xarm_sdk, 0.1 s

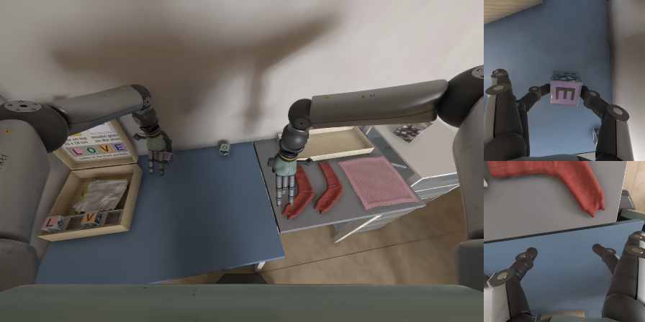R 499 -137 948, -3 6 -100, -99 -11 3, 90, tips 0 -54 145, 23 99 132, 0 53 146, -23 103 129. L 649 344 908, 0 1 -100, 98 -20 0, 41, tips 0 31 144, 23 -90 139, 0 -27 146, -23 -88 141. Base. Head 0 52. Camera 132 0 1547, 61 0 -79, 0 -100 0
right.set_servo_cartesian([499.0, -137.3, 948.2, 178.4, 3.7, -83.8])
right.set_gripper_position(604)
right.move_thumb(0.0, -54.1, 145.1)
right.move_index(23.0, 99.4, 132.0)
right.move_middle(0.0, 53.2, 146.1)
right.move_ring(-23.0, 102.7, 128.7)
left.set_servo_cartesian([648.7, 344.1, 908.3, -179.8, -0.3, 78.6])
left.set_gripper_position(277)
left.move_thumb(0.0, 31.3, 144.4)
left.move_index(23.0, -90.3, 139.2)
left.move_middle(0.0, -27.4, 146.3)
left.move_ring(-23.0, -87.6, 140.7)
base.move(0.0, 0.0, 0.0)
head.move(0.0, 52.1)

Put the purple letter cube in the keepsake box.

right.set_servo_cartesian([499.1, -137.1, 948.2, 178.4, 3.6, -83.8])
right.set_gripper_position(607)
right.move_thumb(0.0, -53.8, 145.0)
right.move_index(23.0, 103.3, 128.2)
right.move_middle(0.0, 53.3, 146.2)
right.move_ring(-23.0, 102.8, 128.6)
left.set_servo_cartesian([618.9, 345.6, 925.2, -179.2, -0.1, 80.6])
left.set_gripper_position(178)
left.move_thumb(0.0, 27.0, 143.6)
left.move_index(23.0, -90.9, 139.0)
left.move_middle(0.0, -20.5, 144.5)
left.move_ring(-23.0, -87.5, 140.8)
base.move(0.0, 0.1, 0.0)
head.move(0.0, 52.2)
